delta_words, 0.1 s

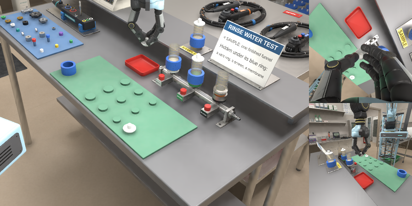R -7 586 1166, 0 100 -1, 100 0 3, 10, tips 0 -16 176, 30 9 177, 0 17 179, -30 8 177. Camera 1626, 2 60 80, 100 -4 0

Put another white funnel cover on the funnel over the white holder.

R right 49 up 27 near 8 ccw 17 close 10t500504499i500500500m500495499r500500500
